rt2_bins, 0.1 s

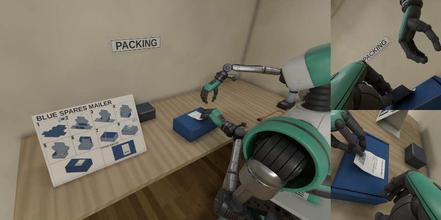R 569 -169 939, -3 -7 -100, 36 93 -8, 31, tips 15 24 124, 21 70 126, 4 70 126, -12 71 122, -27 73 109. L 496 -44 915, 87 1 -49, -49 -1 -87, 0, tips 15 -40 124, 21 -51 126, 4 -51 125, -12 -46 121, -28 -49 109. Base. Camera -2 669 1456, 66 -55 -52, -63 -78 3

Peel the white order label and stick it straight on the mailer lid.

0 128 128 128 128 128 128 172 128 128 128 128 128 128 128 128 128 128 128 128 128 128 128 128 128 128 128 128 128 255 128 128 128 128 128 128 128 128 128 128 128 128 128 128 128 128 128 128
